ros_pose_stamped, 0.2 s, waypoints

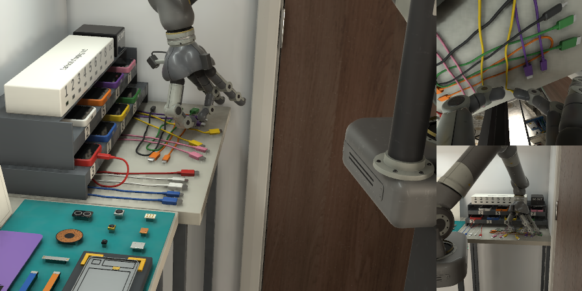R 432 400 877, -10 -20 -98, 68 -73 8, 14, tips 0 -20 158, 30 123 159, 0 18 160, -30 122 159. Base. Camera -944 607 1415, 90 -17 -39, -17 -99 4
pose: {position: {x: 0.4316, y: 0.3998, z: 0.8769}, orientation: {x: 0.926, y: 0.362, z: -0.082, w: 0.076}}
gripper: {position: 0.0144}
thumb: {thumb_x: 0.0000, thumb_y: -0.0199, thumb_z: 0.1579}
index: {index_x: 0.0303, index_y: 0.1228, index_z: 0.1587}
middle: {middle_x: 0.0000, middle_y: 0.0178, middle_z: 0.1600}
ring: {ring_x: -0.0303, ring_y: 0.1223, ring_z: 0.1592}
base: {forward: 0.0000, left: 0.0000, turn_left: 0.000}

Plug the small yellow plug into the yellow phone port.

pose: {position: {x: 0.4311, y: 0.3913, z: 0.8827}, orientation: {x: 0.881, y: 0.461, z: -0.075, w: 0.080}}
gripper: {position: 0.0140}
thumb: {thumb_x: 0.0000, thumb_y: -0.0198, thumb_z: 0.1579}
index: {index_x: 0.0303, index_y: 0.1255, index_z: 0.1568}
middle: {middle_x: 0.0000, middle_y: 0.0175, middle_z: 0.1598}
ring: {ring_x: -0.0303, ring_y: 0.1254, ring_z: 0.1562}
base: {forward: 0.0000, left: 0.0001, turn_left: 0.000}
